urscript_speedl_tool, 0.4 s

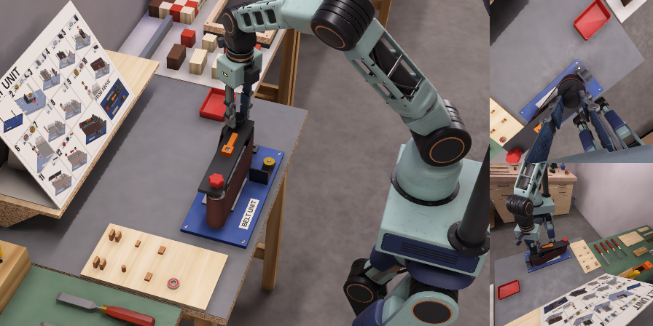R 24 1234 1401, 0 100 0, 70 0 72, 36. Base. Camera 1400, 2 71 71, 100 -3 0

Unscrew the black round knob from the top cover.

speedl(in_tool([0.001, 0.000, 0.000, 0.00, 0.01, -1.37]), a=5)
rq_move(209)
set_base([0.000, 0.000, 0.000])
